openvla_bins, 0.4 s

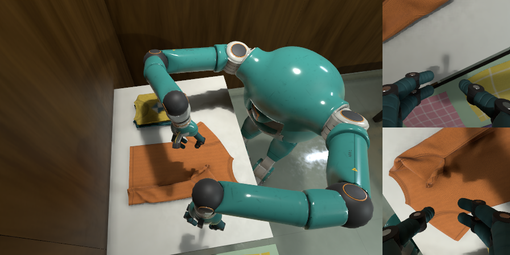R -4 61 807, 17 55 82, -95 -13 28, 32, tips 0 -25 146, 12 24 147, -12 24 147. L 39 291 678, 1 60 80, 92 31 -24, 35, tips 0 27 146, 12 -25 146, -12 -25 147. Base. Camera 1660, -2 -52 -85

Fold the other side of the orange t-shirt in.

107 121 135 131 140 149 67 128 128 128 128 128 128 128 128 128 127 96 147 131 141 146 72 128 128 128 128 128 128 128 128 128 128 128 128
